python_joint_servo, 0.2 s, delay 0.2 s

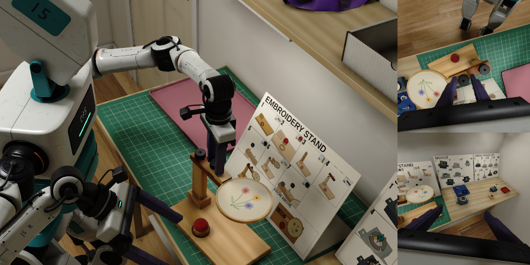R joints 79 90 -39 124 88 -79 -149, 461 -383 345, 76 7 -64, 9 -100 0, 128. L joints 107 -2 -86 55 -78 104 -92, 510 -20 235, -2 2 -100, -49 87 3, 42. Torso joints 310. Base. Camera 621 -1086 1275, -11 75 -65, 99 14 0
right.servo_j([1.374, 1.578, -0.689, 2.170, 1.528, -1.379, -2.606])
right.gripper.move(0.128)
left.servo_j([1.863, -0.028, -1.499, 0.956, -1.357, 1.819, -1.613])
left.gripper.move(0.042)
torso.move(0.310)
base.move(0.000, 0.000, 0.000)

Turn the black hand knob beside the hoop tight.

left.servo_j([1.881, -0.022, -1.535, 0.962, -1.319, 1.796, -0.755])
